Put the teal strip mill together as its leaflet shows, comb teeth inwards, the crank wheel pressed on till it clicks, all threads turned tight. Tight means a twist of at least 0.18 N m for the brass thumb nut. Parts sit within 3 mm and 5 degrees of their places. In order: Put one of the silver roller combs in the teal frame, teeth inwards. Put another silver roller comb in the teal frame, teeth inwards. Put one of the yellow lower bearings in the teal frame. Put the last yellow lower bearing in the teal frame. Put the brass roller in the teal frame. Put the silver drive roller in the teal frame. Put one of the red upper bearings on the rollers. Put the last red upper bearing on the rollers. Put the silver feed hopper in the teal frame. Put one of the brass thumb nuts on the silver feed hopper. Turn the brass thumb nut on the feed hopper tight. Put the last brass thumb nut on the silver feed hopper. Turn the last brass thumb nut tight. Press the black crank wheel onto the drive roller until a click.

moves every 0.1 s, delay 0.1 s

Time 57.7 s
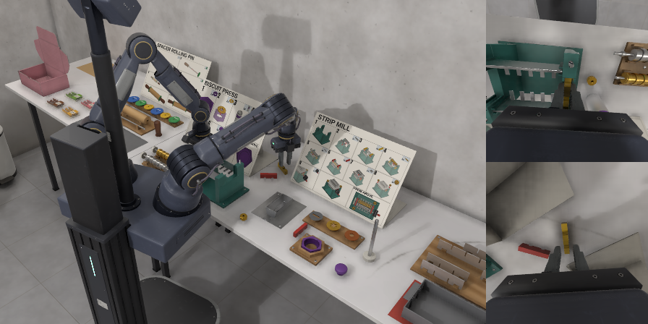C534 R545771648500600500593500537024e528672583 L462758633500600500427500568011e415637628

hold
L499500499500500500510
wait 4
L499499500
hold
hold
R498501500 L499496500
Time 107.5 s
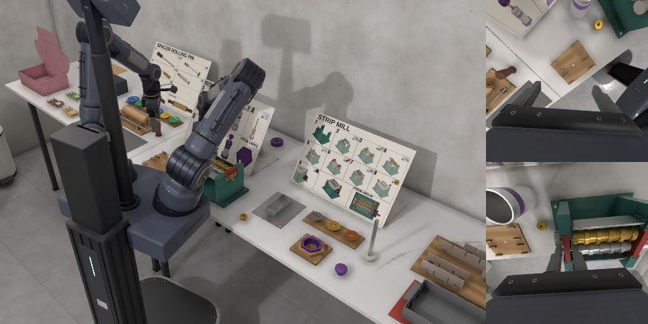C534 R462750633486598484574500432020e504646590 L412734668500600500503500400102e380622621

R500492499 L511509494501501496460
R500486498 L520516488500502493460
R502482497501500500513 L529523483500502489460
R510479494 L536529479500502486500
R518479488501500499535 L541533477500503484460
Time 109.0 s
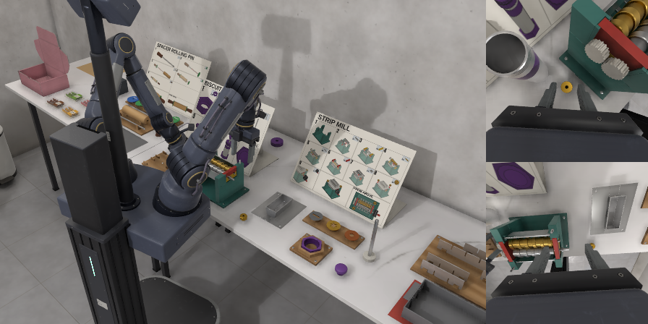C534 R502737608493600493574501433070e502631549 L450771648547588498494501400041e388650664

R537528477502500497500 L499500500
R537529477502500497500
R536528477502500498500e517513495
R535528477502500498500e519515494
R530527480502500498500
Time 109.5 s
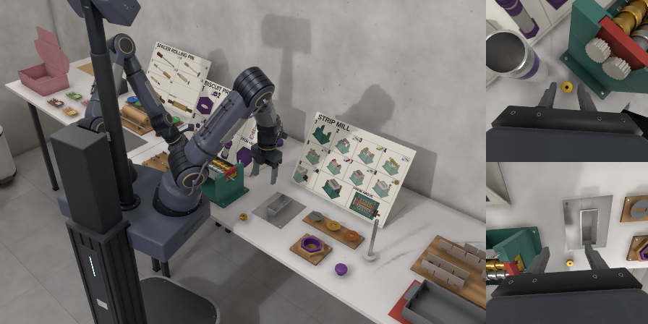C534 R523753595497600497575501433070e509636546 L450771648548588498494501400041e387651664

R524525485502499498500
R516522490
R509517494501500498500
R504511497
R500505499
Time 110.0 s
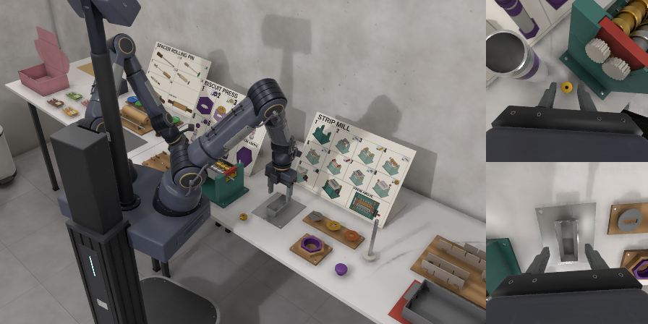C534 R535766587499600500575501434070e517643546 L450771648548588498494501400041e387651664

hold
R499500499
hold
hold
R498502500
R498505500
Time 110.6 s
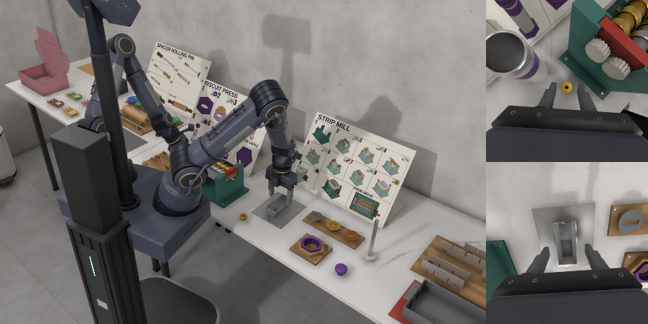C534 R535768587500600500575500434070e518644546 L450771648548588498494501400041e387651664

R498509500
R499512500
R499513500
R499512500
R498508500
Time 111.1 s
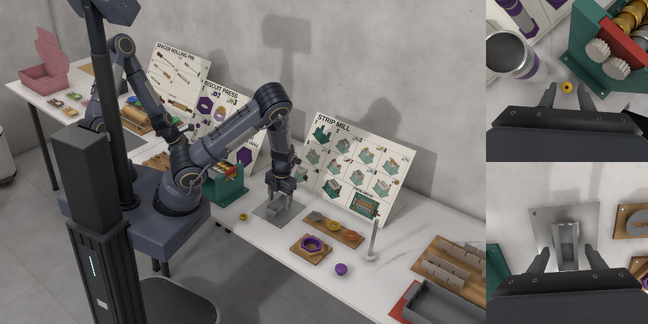C534 R535774587500600500575500434070e521647549 L450771648548588498494501400041e387651664

R499504500
R499502499
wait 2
R499499500500500500460
R499499500500500500460
R499499500500500500460
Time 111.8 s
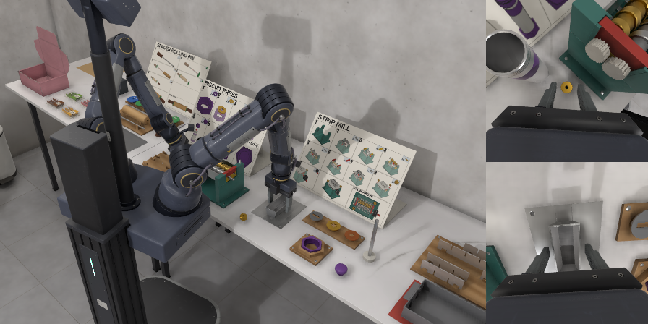C534 R535776587500600500575500434070e523649551 L450771648548588498494501400041e387651664

hold
R499499500500500500460
R499499499500500500490
R499499499500500500490
R499499500500500500490
R499499500
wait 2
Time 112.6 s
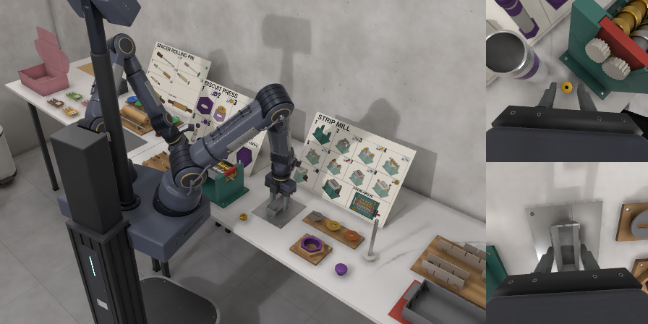C534 R535776587500600500575500434049e523649551 L450771648548588498494501400041e387651664

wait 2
R499496499
R499491499
R499482500
R499474500
R498465500
R497457500500499500500
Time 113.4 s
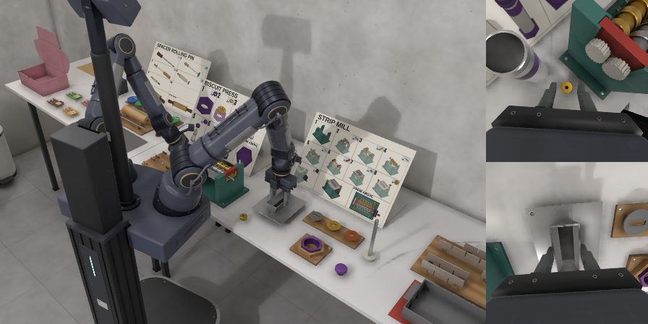C534 R535770587500600500575500434049e519645548 L450771648548588498494501400041e387651664

R492455503500495500500
R485456508500489500500
R475460513499483500500
R468462517500477500500
R464464519500474500500
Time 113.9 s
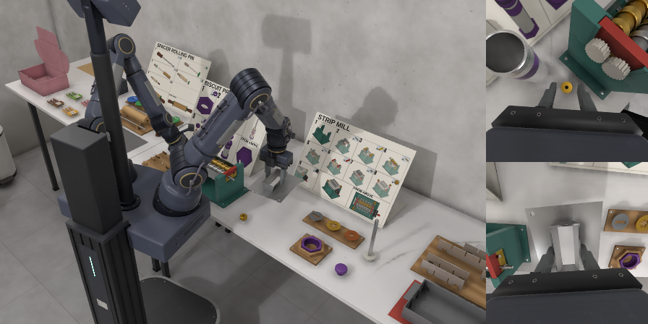C534 R528746591500600500585500447049e504632541 L450771648548588498494501400041e387651664

R461465520500472500500
R460468522500471500500
R458473523500470500500
R456483523500468501500e505501505
R456494523500467501500e516506512
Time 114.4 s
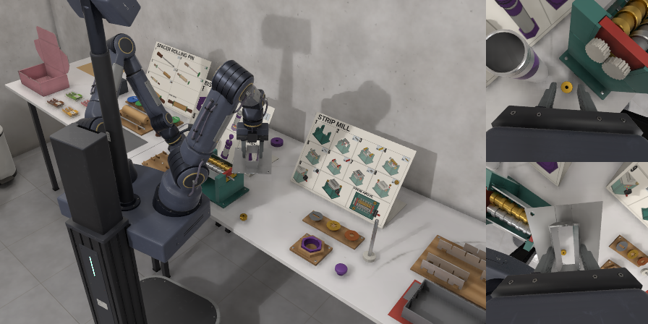C534 R507729603501600500600499499049e493626539 L450771648548588498494501400041e387651664

R454503525500466500500
R452510526501466500500
R456514523501469501500
R462515520500473501500
R473515514500481500500
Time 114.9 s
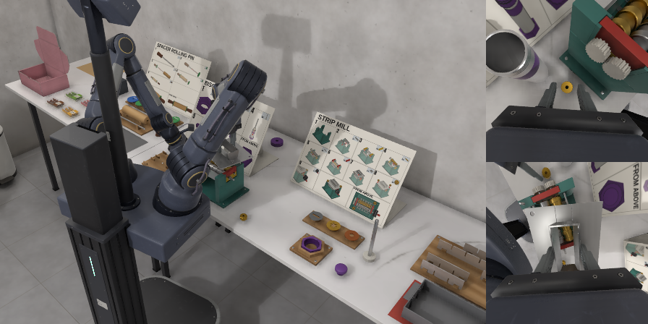C534 R483731616500600500581500558049e504632553 L450771648548588498494501400041e387651664

R483514508501489500500
R492510502501495501500
R498505500
R500502499500500500500
hold
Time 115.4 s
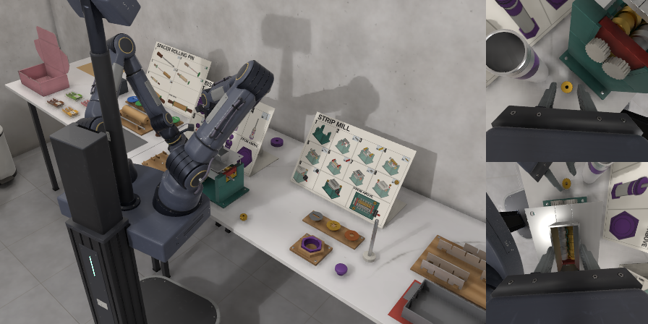C534 R475738621499600500568500573049e509637564 L450771648548588498494501400041e387651664

hold
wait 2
R500501499
R500503499
R499504500
R499504500
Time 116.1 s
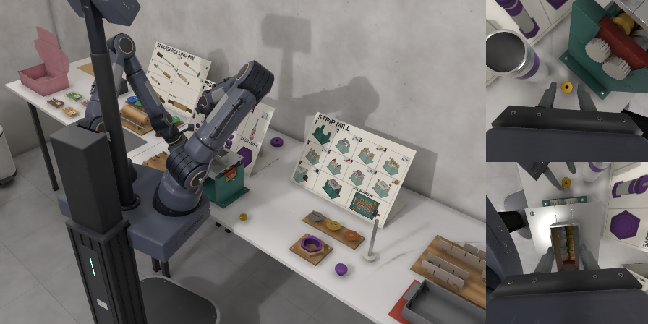C534 R475739621500600500568500573049e509638565 L450771648548588498494501400041e387651664

R499504499
R499504499
R499505499
R499505499
R499505499
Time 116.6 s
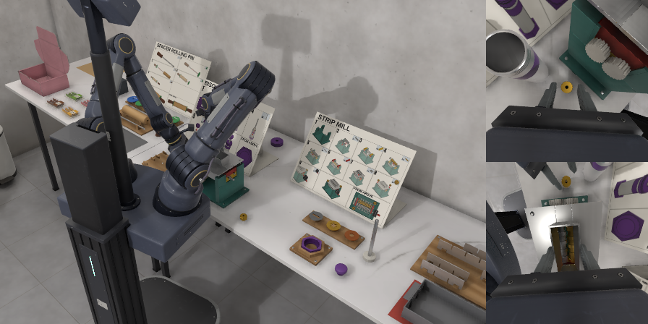C534 R475742621500600500568500573049e510639567 L450771648548588498494501400041e387651664

R499504500
R500504500
hold
R499500499
hold
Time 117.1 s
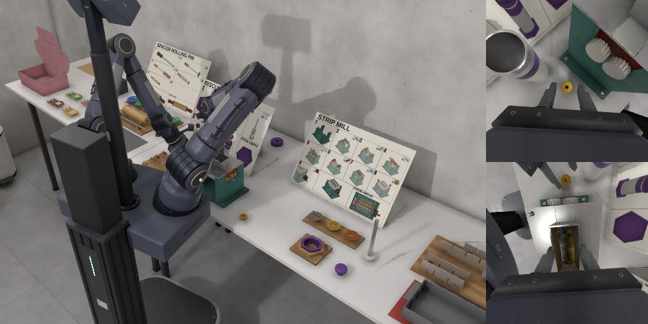C534 R475745621500600500568500573049e511640569 L450771648548588498494501400041e387651664

hold
R499500499500500500513
hold
hold
hold
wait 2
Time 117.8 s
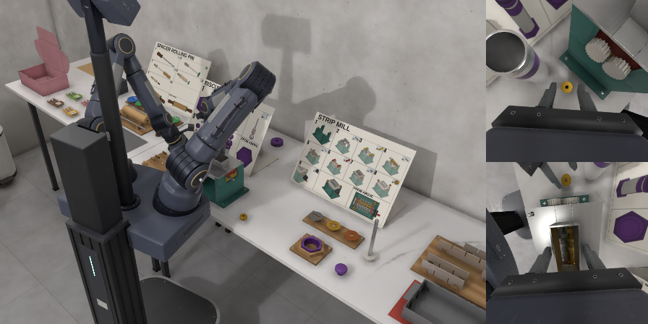C534 R475745621500600500568500573062e510640569 L450771648548588498494501400041e387651664

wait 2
R500496499 L500503499
R500492499 L500508499
R500486499 L500512499
R501480496500499500491e497494484 L500514500499500499500e503516510
R505478488500497500500 L500512499e503514508
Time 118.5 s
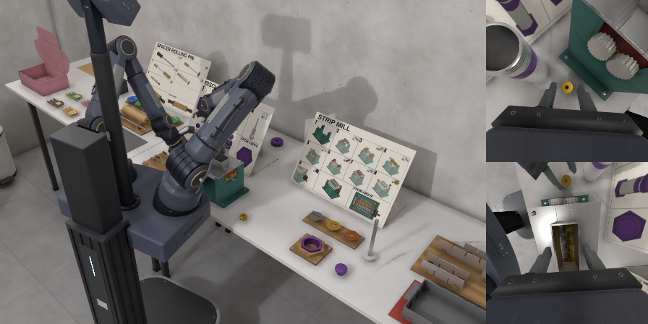C534 R475742621500600500568500573062e509638566 L450774648548588498494501400041e388654667

R510479480500494500482 L500508499500500500460e502510506
R516482469500490500500
R521488461500488500497
R522497458500487500500
R523505458500487500500
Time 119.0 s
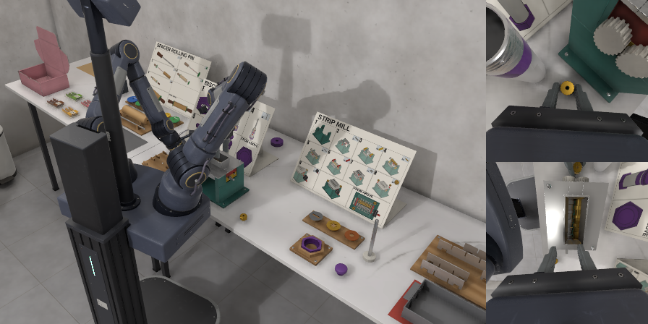C534 R482732608500600500557500582041e501630545 L450778647548588497494500400028e389659670

R521516460500487499500
R519526464500488499500
R518533467499489500500
R518538468499490500500
R517539469500491499500
